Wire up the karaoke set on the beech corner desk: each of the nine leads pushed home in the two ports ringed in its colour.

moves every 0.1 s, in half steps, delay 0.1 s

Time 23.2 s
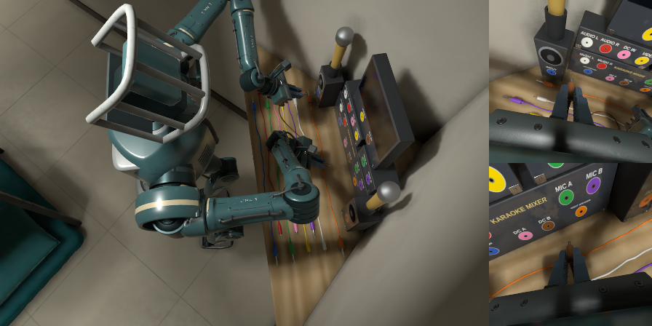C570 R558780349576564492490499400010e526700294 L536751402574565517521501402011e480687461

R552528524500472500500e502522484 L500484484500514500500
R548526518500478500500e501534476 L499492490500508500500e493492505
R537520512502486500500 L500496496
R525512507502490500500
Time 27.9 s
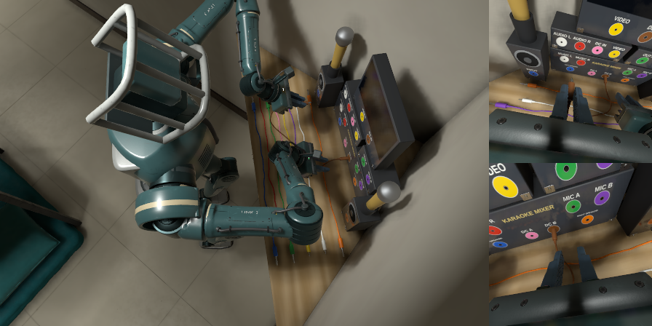C570 R558775344577564503504500400024e526699282 L539747389576565509512501401011e486684455

R470482396498514500500e489480424 L520488396e574486402
R475484390500514498500e481502403 L521486394
R477490391500514498500e471524386 L522492400
R480488399500512500500e463522391 L530490413
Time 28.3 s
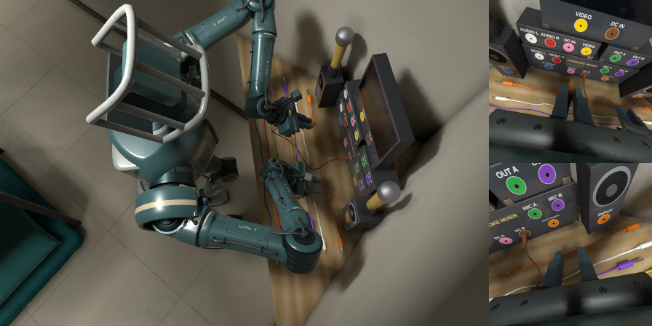C570 R551771322577563496495500400024e524695266 L543744367576565509512500401011e501681435

R483488409500510500500e457516402 L538490430
R486490430500510498500e463516423 L552492454
R490494448e470512448 L564496473
R495496471498504500500e483504472 L574498489
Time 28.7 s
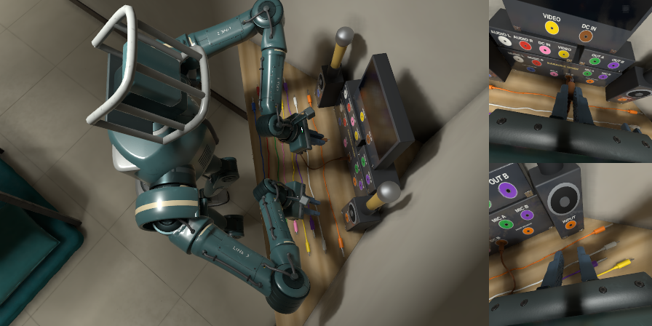C570 R548769305577563491488500401024e516700245 L552743354576565509512500401011e507682421

R500498486e493498489 L577500497
L572500501
R500500500 L560498501
L542498501
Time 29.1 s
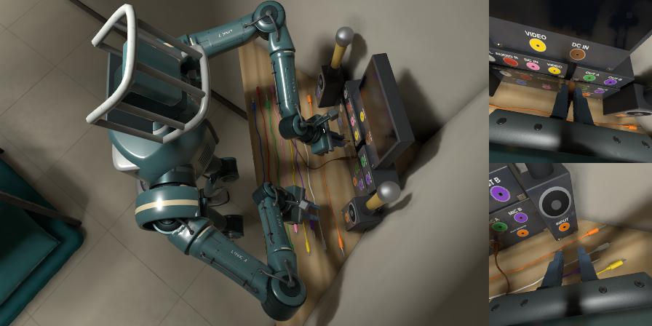C570 R547768302577563489487499401024e513700242 L567742353576565509512500401011e509683418

L528500501
L514500500
hold
hold
